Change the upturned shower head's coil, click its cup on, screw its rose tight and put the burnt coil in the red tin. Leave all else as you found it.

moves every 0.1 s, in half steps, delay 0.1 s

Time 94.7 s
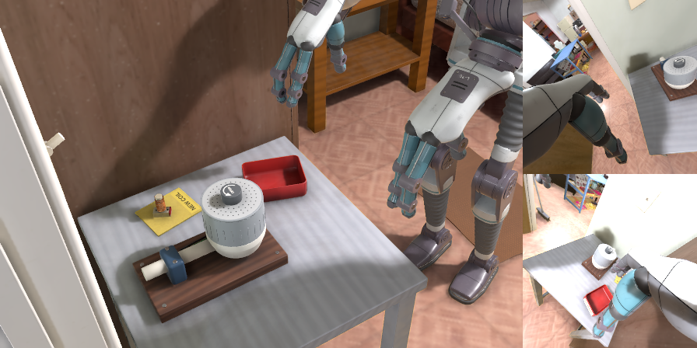C542 R516657483500600500428500431119t521486652i530630654m506630655e534669596 L550648405500600500573500568119t521513652i530370654m506370654e663650453

hold
R504502505
R510506514500502500500
R524516530
R539526547500504500500
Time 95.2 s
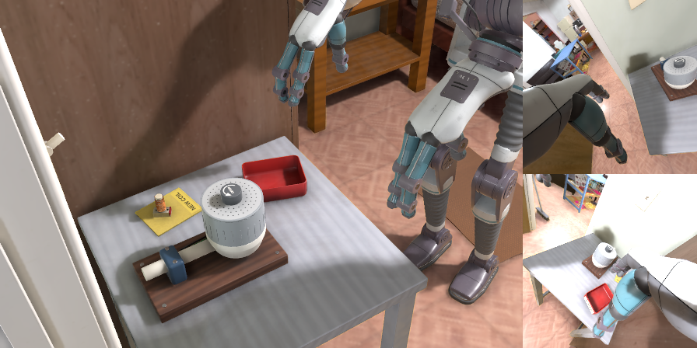C542 R519659486500600500427500431119t521486652i530630654m506630655e536671599 L550648405500600500573500568119t521513652i530370654m506370654e663650453

R549534561500506500500
R554538571502508501500
R559540574502508501500
R561542575501508498500e537528575
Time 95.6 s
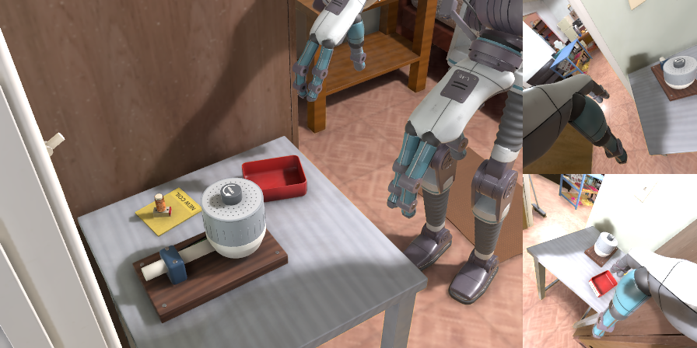C542 R530667501499600499424499435119t521486652i530630654m506630655e543678613 L550648405500600500573500568119t521513652i530370654m506370654e663650453

R558544576501508498500e537524579
R551544579503510499500e541520584
R543546583503514499500e543516588
R535548585501516498500e544510593
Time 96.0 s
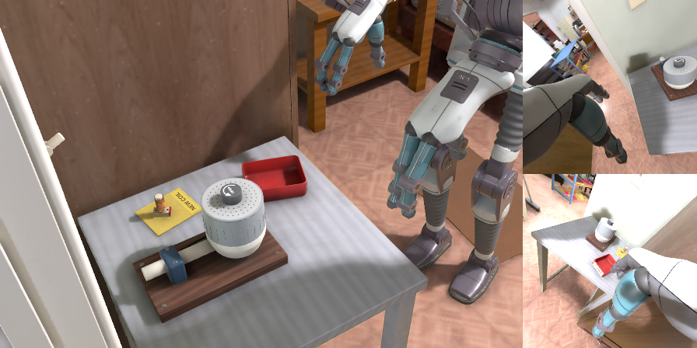C542 R541676519500600499419499442119t521486652i530630654m506630655e552683632 L550647405500600500573500568119t521513652i530370654m506370654e663650453

R527554587501518498500
R514550588502520501500
R504552589502522501500
R497554589503524499500
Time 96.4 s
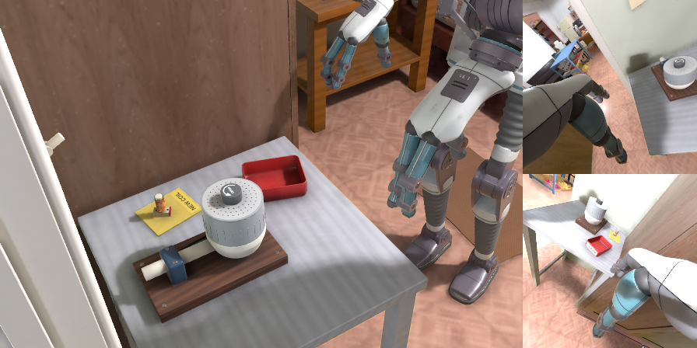C542 R545688538500600499411500455119t521486652i530630654m506630655e562683655 L550648405500600500573500568119t521513652i530370654m506370654e663650453

R493550584502524501500e535480592
R492544574500522500500e530476582
R492534557500518500500
R493520536502512501500
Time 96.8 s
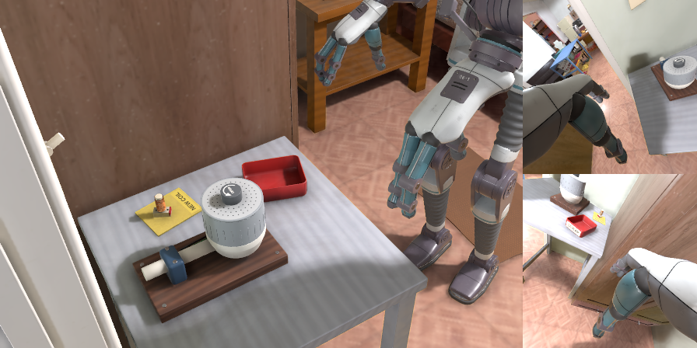C542 R543697554500600499404500470119t521486652i530630654m506630655e570678673 L550648405500600500573500568119t521513652i530370654m506370654e663650453

R498512518
hold
hold
R500500500
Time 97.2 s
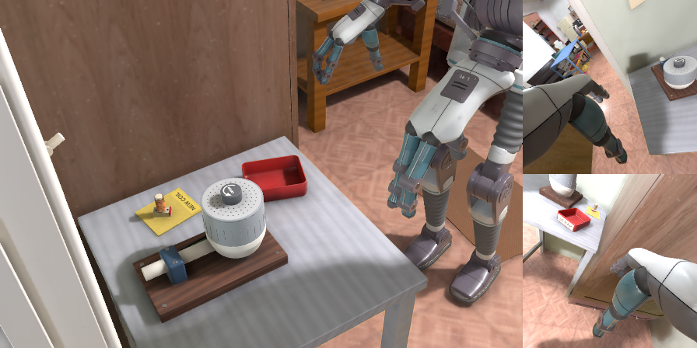C542 R543699557500600500404500472119t521486652i530630654m506630655e571677676 L550648405500600500573500568119t521513652i530370654m506370654e663650453

hold
B501501495
B504503483
B509507467
B513510453
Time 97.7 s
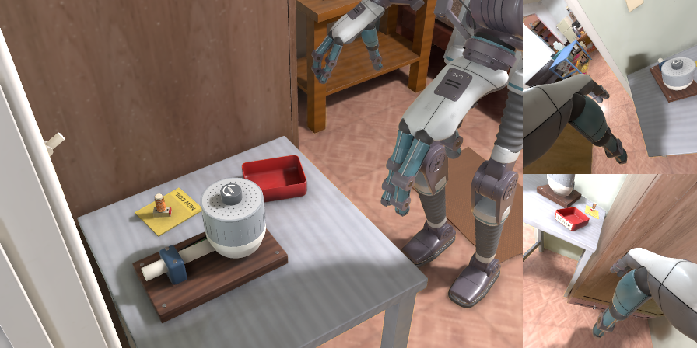C542 R542698559500600500403500476119t521486652i530630654m506630655e575677677 L544647407500600500575500566119t521514652i530370654m506370654e656650450

B516512442
B518512434
B519513431
B518513433
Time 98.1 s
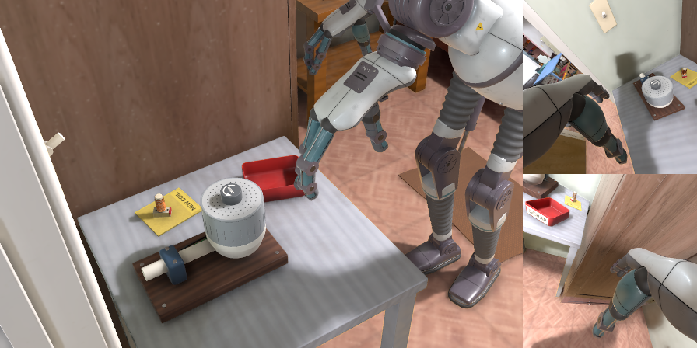C542 R537699568500600500400500494119t521486652i530630654m506630655e592677678 L511648418500600500586500551119t521513652i530370654m506370654e628650440

B516512440
B513509450
B510507463
B506504478
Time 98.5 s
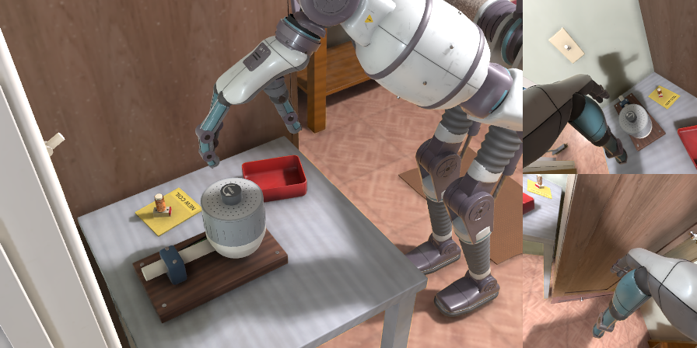C542 R533699578500600500401500511119t521486652i530630654m506630655e606677678 L482648435501600500593499536119t521513652i530370654m506370654e604650437

hold
hold
hold
hold
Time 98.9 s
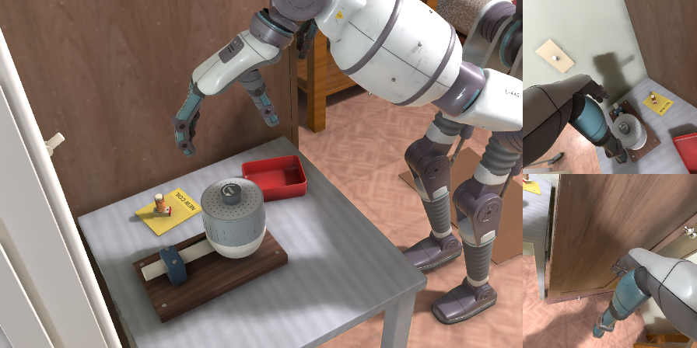C542 R533699580500600500401500513119t521486652i530630654m506630655e607677678 L479648438500600500594500533119t521514652i530370654m506370654e602650437

hold
hold
hold
hold
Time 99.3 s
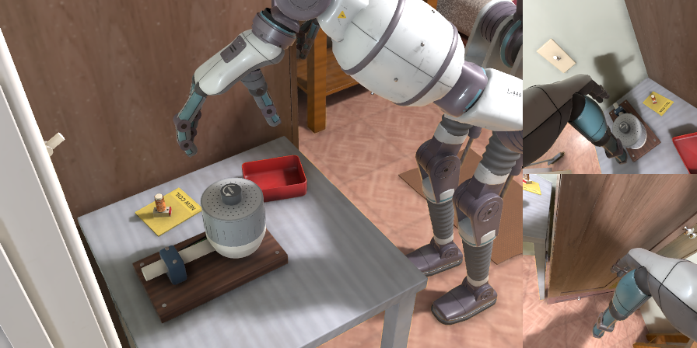C542 R533699580500600500401500513119t521486652i530630654m506630655e607677678 L479648438500600500594500533119t521514652i530370654m506370654e602650437

hold
Lt500503499i500496498m500499499
Lt499512495i500484492m500491495
Lt500522487i500478486m500483489
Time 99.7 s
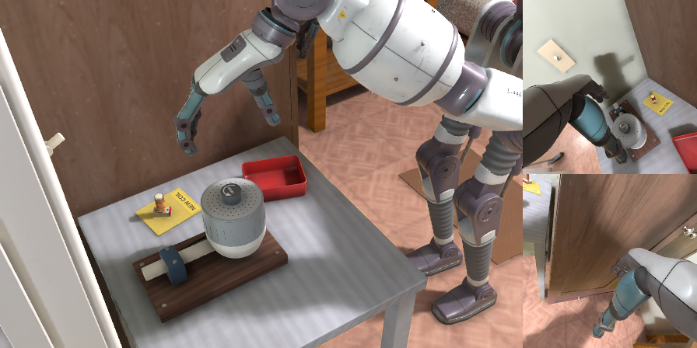C542 R533699580500600500401500513119t521486652i530630654m506630655e607677677 L479648438500600500594500533119t521515651i530369653m506369654e602650437

Lt500525483i500476481m500475482
Lt501519483i500484484m500482485
Lt501511489m500491491
Lt499504495i500496496m500493494
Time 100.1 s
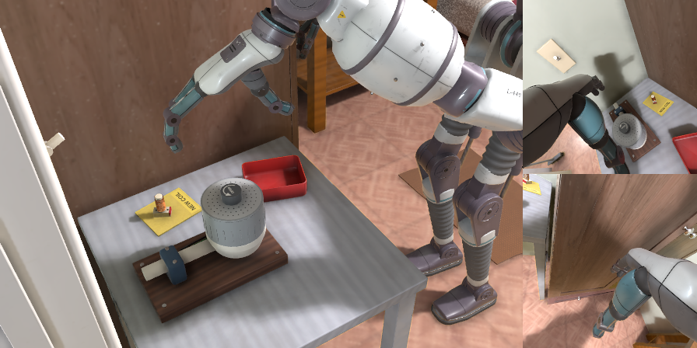C542 R533699580500600500401500513119t521486652i530630654m506630655e607677677 L479648438500600500594500533119t522542633i530343633m506345636e602650437

Lt499502498m500495496
Lt499499500i500500501m500500501
L500506500500504500500t500495503i500505504m500506506
L498514499500510500500t500492508i500508507m500510509
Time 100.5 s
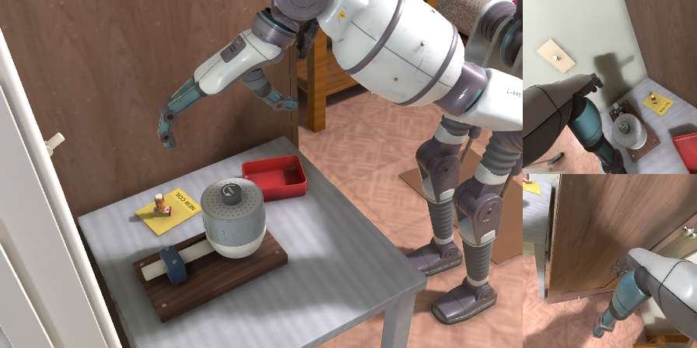C542 R533699580500600500401500513119t521486652i530630654m506630655e607677677 L479648438500600500594500533119t521544630i530341631m506342634e602650437

L496530495500520500500t500489510i500510509m500511509
L493544493500530500500t500488509i500511509m500511509
L492562490502538501500t500489507i500511509m500511508
L492572490502540501500i500511509m500511508
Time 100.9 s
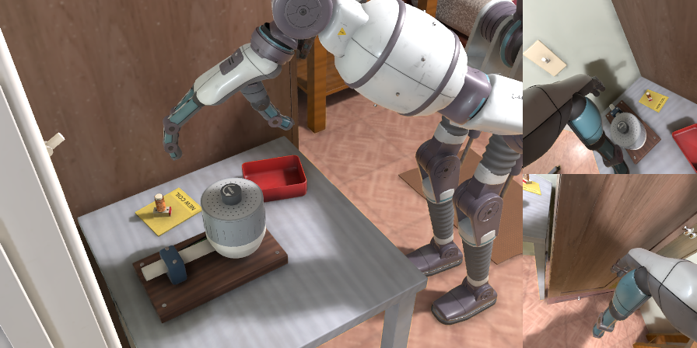C542 R533699580500600500401500513119t521486652i530630654m506630655e607677678 L477656437500600500599500515119t521531641i530353642m506355645e605651435

L495574492500530500500t500496503i500511508m500507505
L495564497500518500500t500498502i500506504m500505503
L498548499501510503500t500498502i500506503m500504502
L500532500t500496502
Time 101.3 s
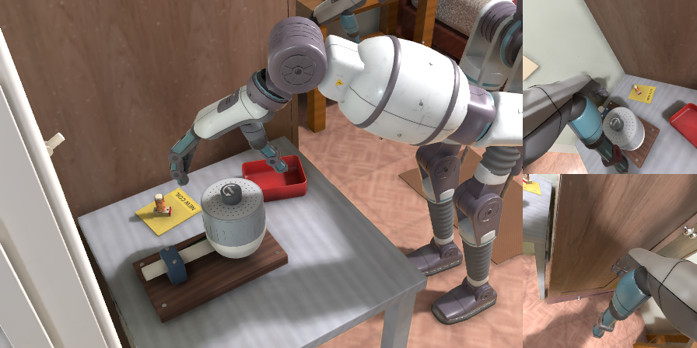C542 R533699580500600500401500513119t521486652i530630654m506630655e607677677 L476670436501600500600499495119t521524646i530364650m506364652e609653436

L501516498500500500500t500493504i500503501
L500504500t500496501i500505502m500503501
Lt501500500i500501500m500501500
Lt501498501i500499500m500499500
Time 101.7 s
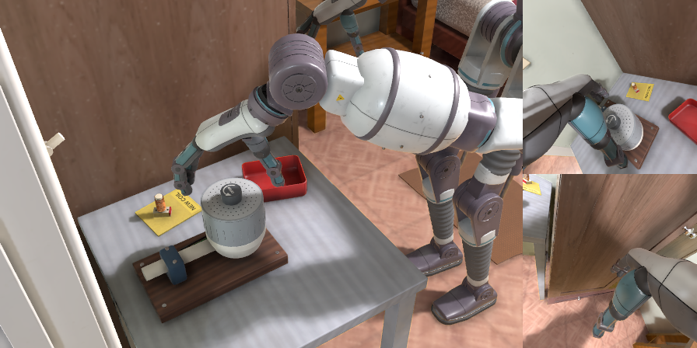C542 R533699580500600500401500513119t521486652i530630654m506630655e607677677 L476673436500600500600500494119t521519649i530369652m506368653e609654436

Lt500494502i500501500m500501500
L501508498t500499501i500499500m500499500
L499520497t499500500i500499499
L498532499t500502499i500498499
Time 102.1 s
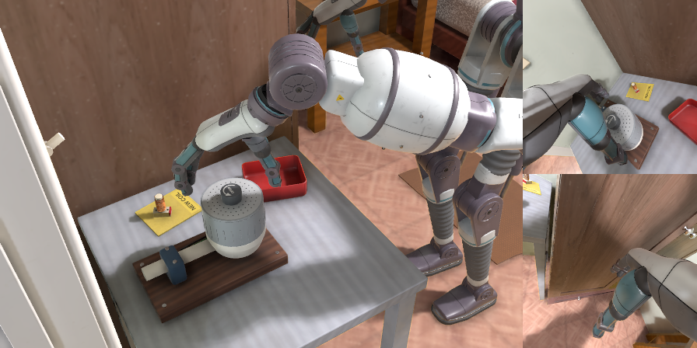C542 R533699580500600500401500513119t521486652i530630654m506630655e607677677 L476675436500600500600500494119t522516650i530368652m506367653e610654437

L498538499
L500536500
L500530500
L500518500
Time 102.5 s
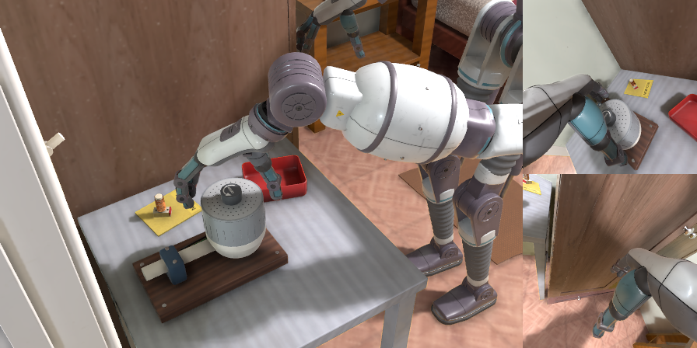C542 R533699580500600500401500513119t521486652i530630654m506630655e607677677 L476682436500600500600500495119t522517650i530367652m506367653e611657438

hold
hold
Lt500501500m500501500
Lt500498502i500504502m500505501
Lt500494503i500507503m500508501
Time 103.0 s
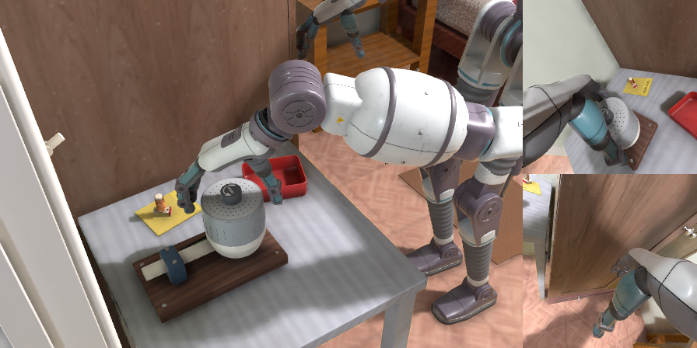C542 R533699580500600500401500513119t521486652i530630654m506630655e607677677 L476684436500600500600500495119t521518650i530367652m506367653e611657438

L500500500500498500500t500491503i500510502m500510501
Lt500489502i500510501m500510500
Lt500491501i500508500m500510500
Li500506500m500506500
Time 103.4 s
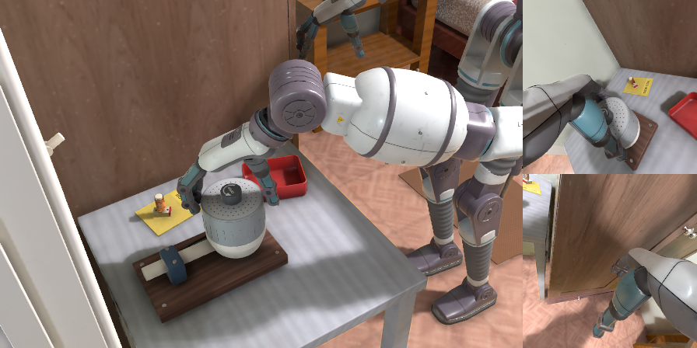C542 R533699580500600500401500513119t521486652i530630654m506630655e607677678 L476684436500600500600500495108t522507653i530379654m506379654e611657439

L501500498500498500500t500495500i500501501m500500501
L503498499500490500500t500494501i500505501m500502501
L503498499500484500500t500485502i500511501m500506500
L500500500500476500500t501477502i499518501m500511500
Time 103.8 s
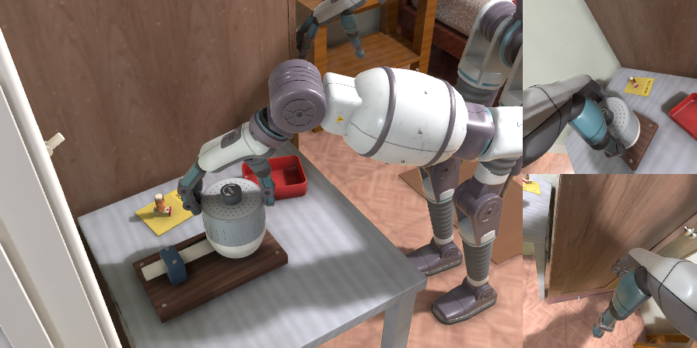C542 R533699580500600500401500513119t521486652i530630654m506630655e607677678 L476684436500600500600500500103t520503653i530380654m506379655e611658439

L500500500500468500500t504476502i498518502m500511500
L501498498500460500500t507475502i498518501m499511500
L499500497500450500500
L499500497498442499500t508475502i497519501
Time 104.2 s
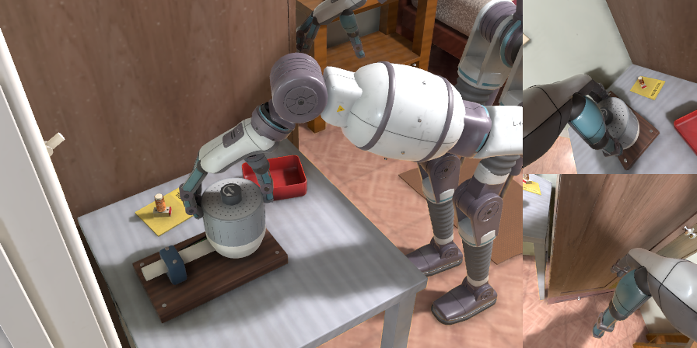C542 R533699580500600500401500513119t521486652i530630654m506630655e607677677 L476684436500600501597500524101t519502653i532382654m506380654e610661444

L501500498498438499500i497518501
L502500501497438501500
L502500501497446501500
L502500501498466499500t500475501
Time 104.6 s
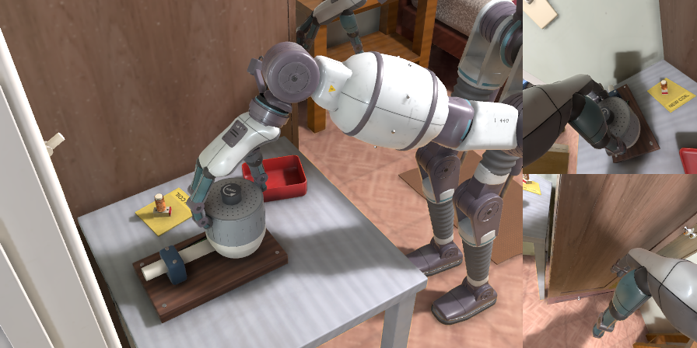C542 R533699580500600500401500513119t521486652i530630654m506630655e607677677 L476684435500600501577500563100t524502654i530381654m505381654e605666453

hold
hold
Lt499475501m501510500
L501500503t499481501i499514501m501507500
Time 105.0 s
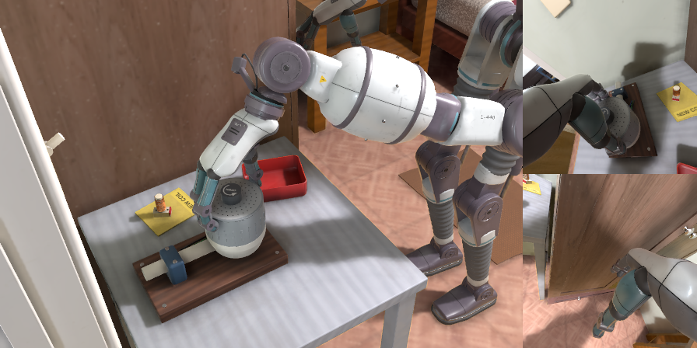C542 R533699580500600500401500513119t521486652i530630654m506630655e607677677 L476684435500600500571500571100t524502654i530381654m505381654e604666454

L489502502500504500500t500494501i500505501m500502500
L472502503500506500500t501500500i500499500m500499500
L443502506499512502500t502499500
L416504507499518502500t502497501i500496500m500498500
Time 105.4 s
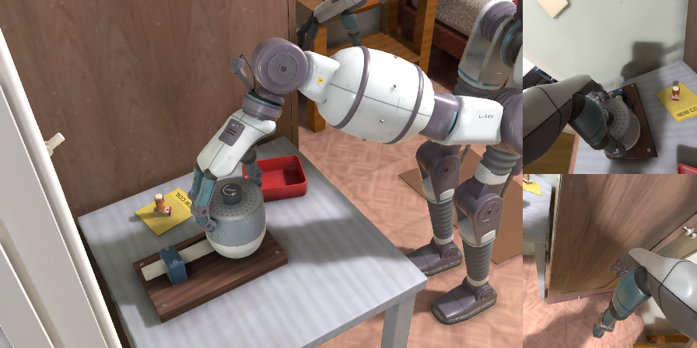C542 R534698580500600500401500513119t521486652i530630654m506630655e607677677 L472684436500600501573499569106t523509652i529382655m505382654e599664455

L403504499500522500500m500498500
L403502484500528500500t495494502i500497500m500496500
L419500456499532502500t493496502i500494500m500493500
L444500432501534503500t491503500i500491499m501491500
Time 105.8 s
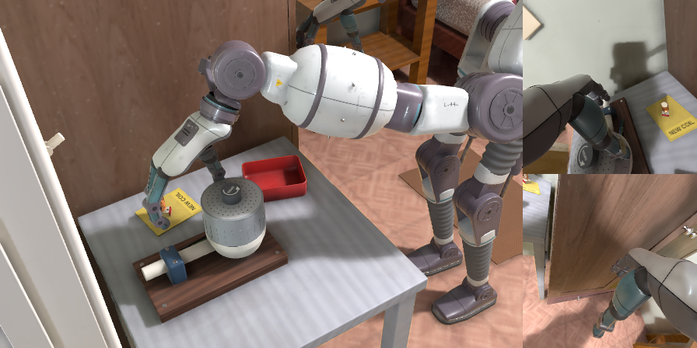C542 R533699580500600500401500513119t521486652i530630654m506630655e607677677 L452684436502600500584499555111t528509653i529378654m505378654e584654456

L489500419499538504500t488505498m501493500
L533500416499540504500t485508496
L574502446501538503500t483515494
L597504487501536503500t487523492m500499500
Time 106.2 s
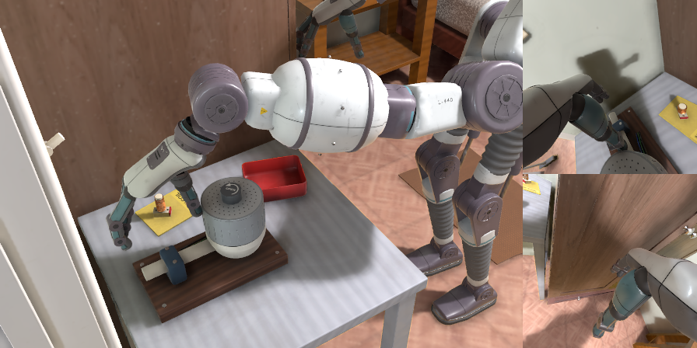C542 R533699580500600500401500513119t521486652i530630654m506630655e607677678 L451683420501600500595499532106t519497655i529370654m506370654e588649446

L593502532501534503500t500526493e594536461
L573496567500528500500t507520495
L543496588500526500500t510511498
L519500596501526498500t511504500
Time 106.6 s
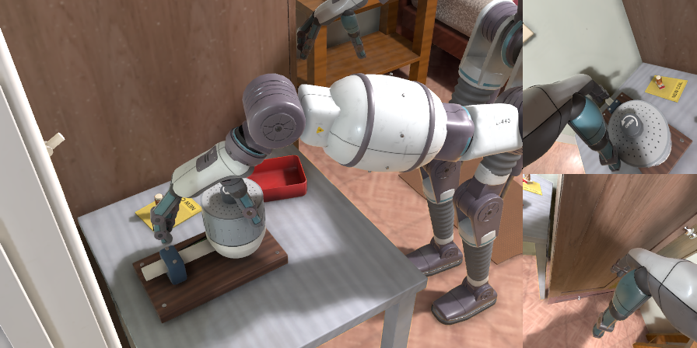C542 R534698580500600500401500513119t521486652i530630654m506630655e607677677 L469684427500600499600501509119t510524646i529371654m506369654e605656441

L493502595501526498500t512499502
L465502594503526499500t511495503
L440500578503526499500t507491504
L419500555503528499500t502488505
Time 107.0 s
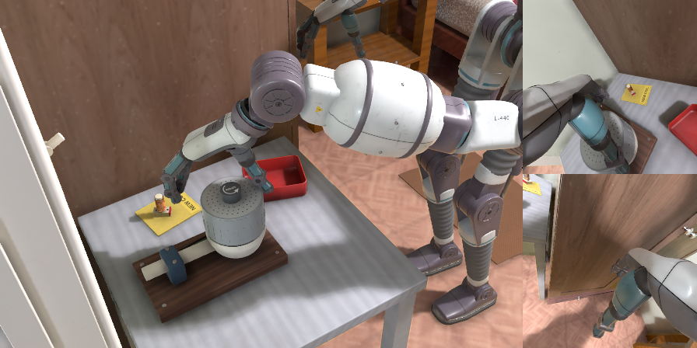C542 R533698580500600500401500513119t521486652i530630654m506630655e607677677 L466683447500600500599500489119t525527647i529371654m506369654e599656445

L411500516500532500500t498488505
L416500479500536500500t494487505
L448502437501538503500t491490503
L487502410501540503500t483497501
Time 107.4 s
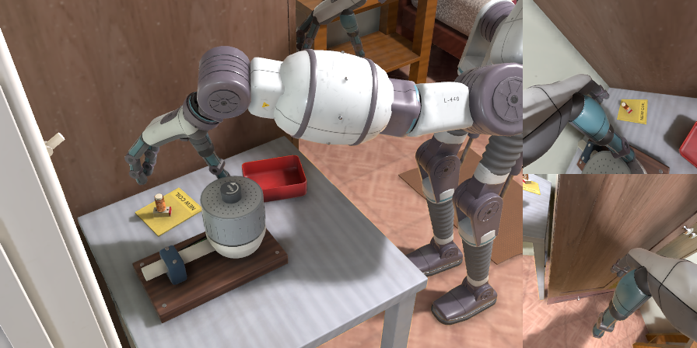C542 R533699581500600500401500514119t521486652i530630654m506630655e607677678 L448683450501600500595499467119t535509654i529371654m506369654e580644449

L530504403501538503500t485507498
L564502413501532503500t486518495
L587502444502528501500t498522494
L594496477502524501500t503517495
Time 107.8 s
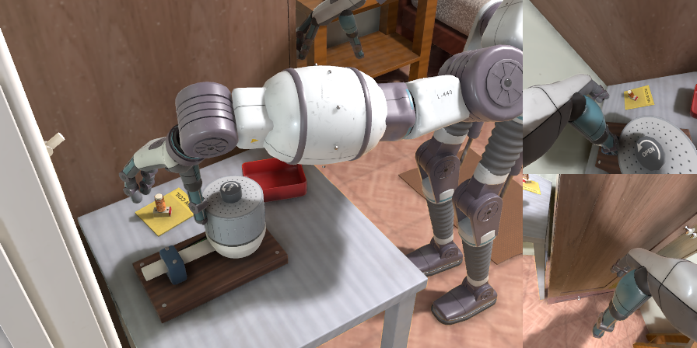C542 R533699580500600500401500513119t521486652i530630654m506630655e607677677 L455683431500600500584500445117t513508653i529371654m506369654e584640441

L587496506500520500500t505512497
L576498526500516500500t505501500
L555502529501512498500t505495502
L532502521501508498500
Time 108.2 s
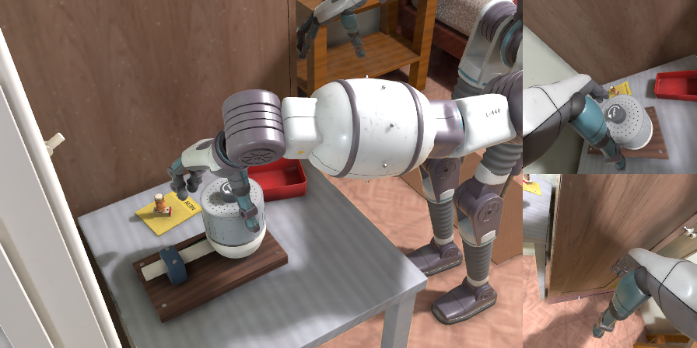C542 R533699580500600500401500513119t521486652i530630654m506630655e607677678 L474683433499600499575500434119t519520649i529371654m506369654e599647436

L515500510t502496502
L505502503501502498500
hold
hold
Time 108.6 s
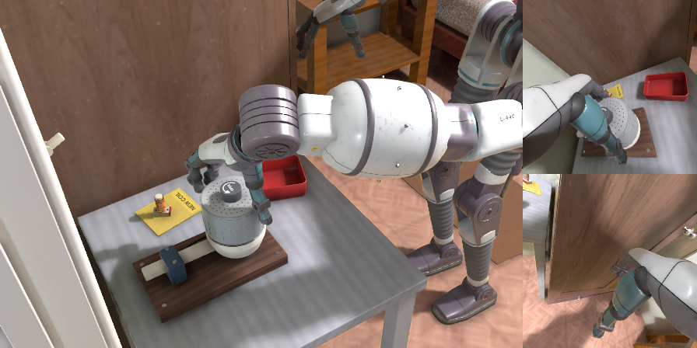C542 R533699580500600500401500513119t521486652i530630654m506630655e607677677 L477683435500600500573500432119t521514652i529371654m506369654e600647436

Lt500496501i500502501m500502500
Lt500493502i500506501m500506500
Lt500490501i500509501m500509500
L497500501500498500500t500489501i501510500m500510500
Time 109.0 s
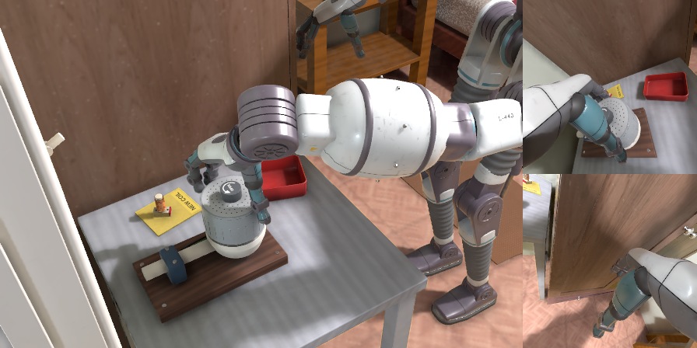C542 R533699580500600500401500513119t521486652i530630654m506630655e607677677 L476683435500600500573500432115t521510653i529375655m506373654e600647436

Lt501500500i501504500m500510500
L499502502500494500500t500502501i500498500m500505500
L499500502502476501500t500500501i500502500m500500501
L500500500500454500500t500494502i500505501m500499500
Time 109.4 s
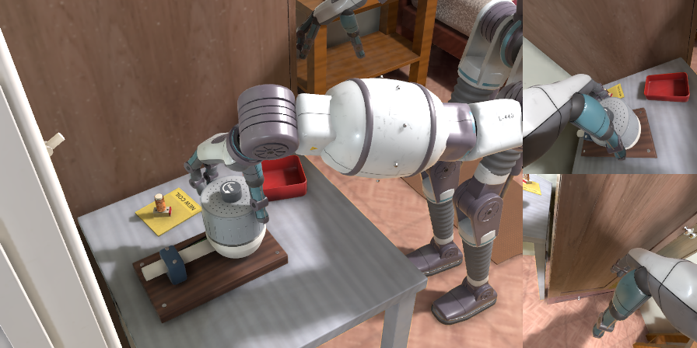C542 R533699580500600500401500513119t521486652i530630654m506630655e607677677 L476683435500600500576500435109t521509653i530379655m506382654e601649436

L501500498500430500500t501490502i500508501m500502500
L500500500499414502500t501490503i499507501
L500502500499408502500i499508501m500504500
L500502500499408502500e516548541
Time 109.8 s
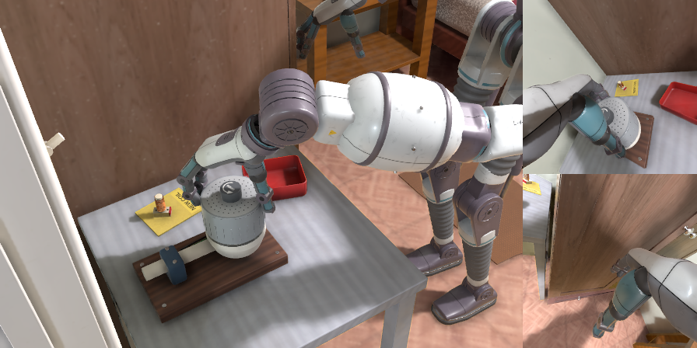C542 R533699580500600500401500513119t521486652i530630654m506630655e607677678 L476683435501600500599499484106t520507654i530381655m506381655e610656439

L499502502499406502500
L500502500497406501500
L500500500497406501500
L500500500497406501500
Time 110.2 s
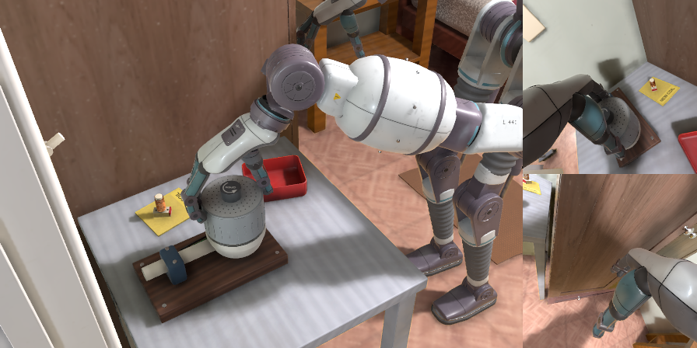C542 R533699580500600500401500513119t521486652i530630654m506630655e607677677 L476683435500600501586499552105t521506654i530381655m506381654e606665452

L500500500497406498500
L500498500498406496500
L500498500497406498500
L501498503497408498500e416476562
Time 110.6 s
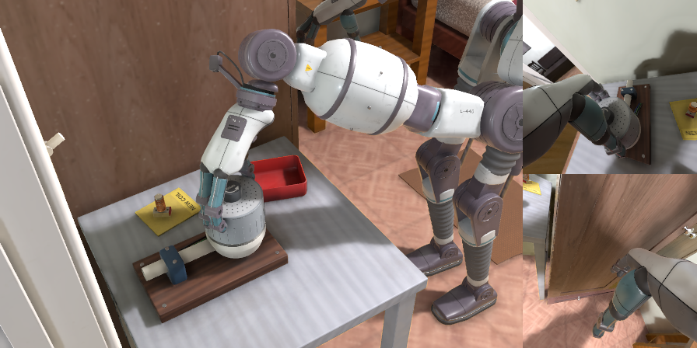C542 R533699580500600500401500513119t521486652i530630654m506630655e607677677 L475682435499600502531499595105t522506654i530381655m506381654e591666468

L501496503498412496500
L502496501498416496500
L502494501499426497500e415464593
L501494503499438497500e418466618
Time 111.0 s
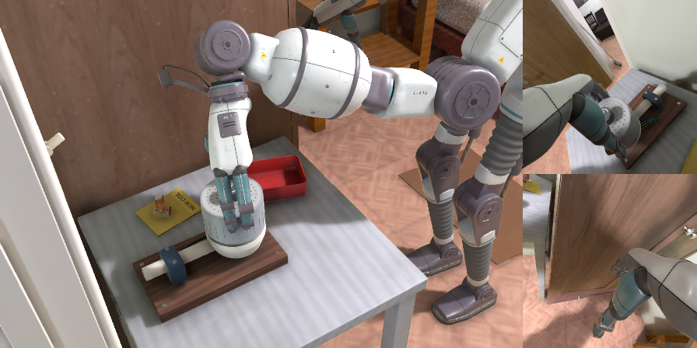C542 R533699580500600500401500513119t521486652i530630654m506630655e607677677 L475682434499600501467499595105t522507654i530382655m506382655e573660483

L502498508498460496500e443470584
hold
Lt498493501i499509501
hold
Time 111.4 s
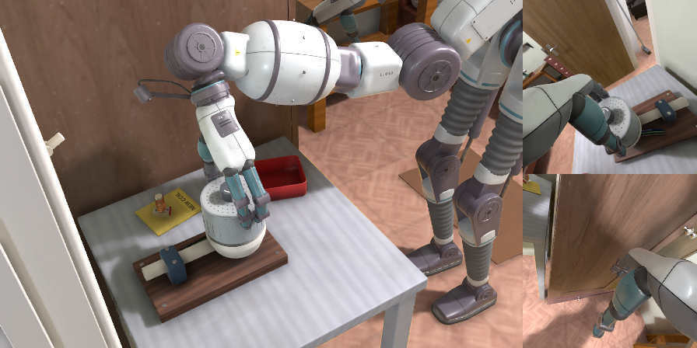C542 R533699580500600500401500513119t521486652i530630654m506630655e607677677 L475682434499600500446499584104t522506654i531381655m506381655e566656493

Lt497494501i499508501
Lt499497501i500503501m500501500
L501496503t501500500i500499500m500499500
Lt501500500
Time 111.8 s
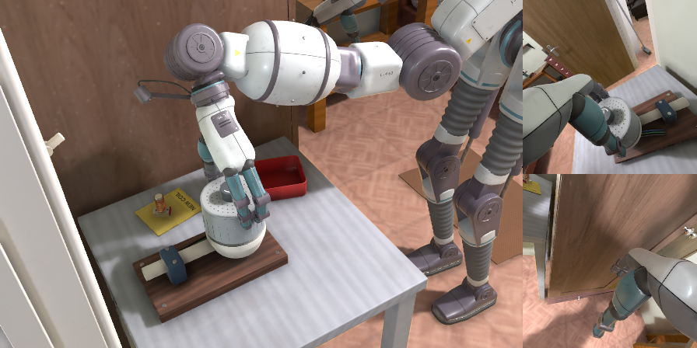C542 R533699580500600500401500513119t521486652i530630654m506630655e607677677 L475682434500600500446500584106t522507654i531380655m506381655e566656493

Lt500501500i500499500m500499500
L500498500500502500500m500499500
Lt499502500i500498500m500498500
L500500500500518500500t499505498i499494500m500493500e518516483
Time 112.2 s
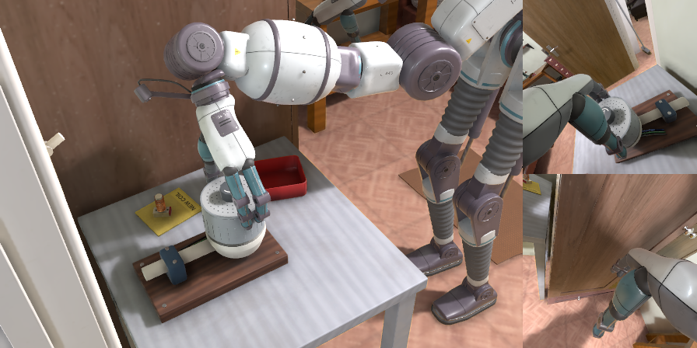C542 R533699580500600500401500513119t521486652i530630654m506630655e607677678 L475682434500600500447500585109t523508654i531379655m506379655e566656493

L499500502500540500500t499508497i499494500m500490500
L503504499500562500500t499506498i499494499
L500500500500582500500e574552460
L503502499500590500500t500500501
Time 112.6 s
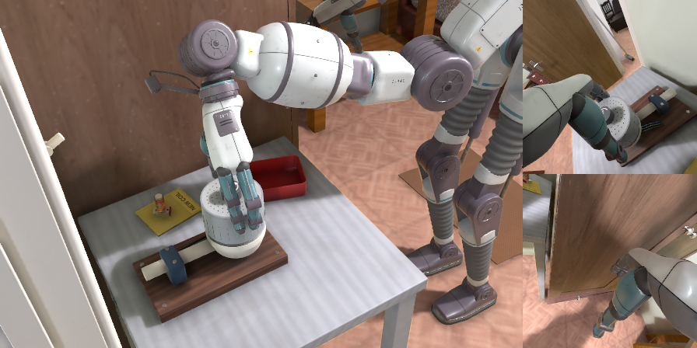C542 R533699580500600500401500513119t521486652i530630654m506630655e607677678 L475682435500600500480500598119t522515651i530371654m506370655e578665487

L503502499502594501500
L500502500502594501500e580532440
L500500500502592501500t500499500
L502500501503592502500
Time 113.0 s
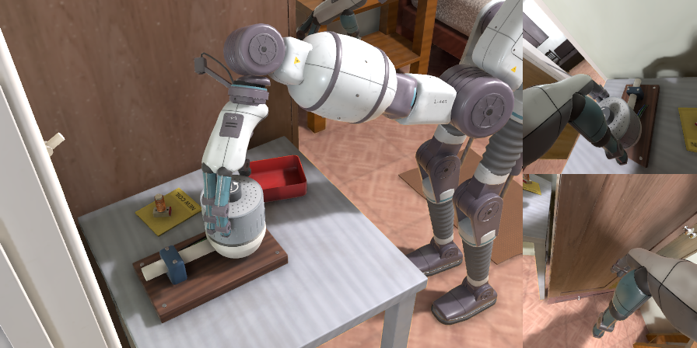C542 R533699580500600500401500513119t521486652i530630654m506630655e607677678 L475682435501600499548500588119t522515652i530370653m506369655e594672474

L503502499503594502500
L502500497503594502500
L502500497503592502500
L501500498503592502500
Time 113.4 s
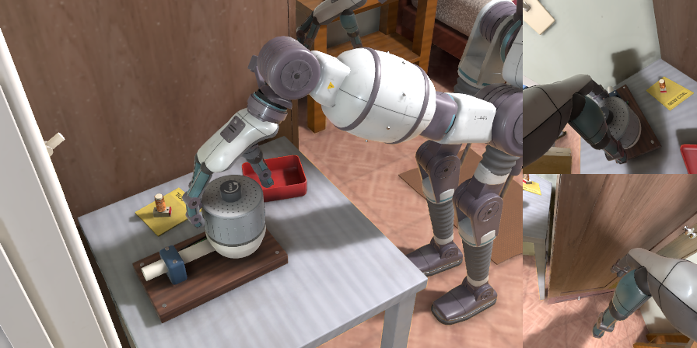C542 R533699580500600500401500513119t521486652i530630654m506630655e607677678 L476682435501600498593499536119t522514651i530370653m506369655e604669459

L503502499504594501500
L501500498504594501500
L502500497504592501500
L502500497504580501500
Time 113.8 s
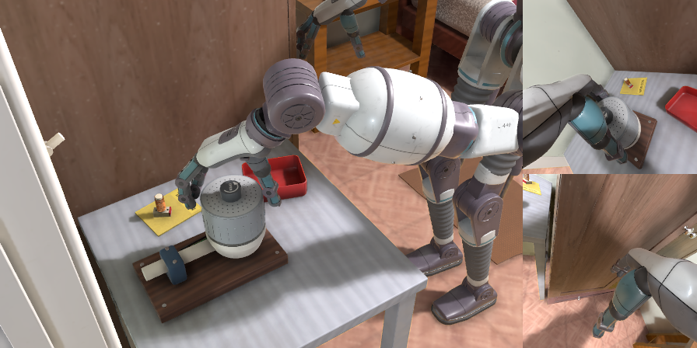C542 R533699580500600500401500513119t521486652i530630654m506630655e607677678 L476683436500600498594499466119t522514651i530370653m506369655e603659446

L501498498504566501500
L500498500503542499500
hold
hold
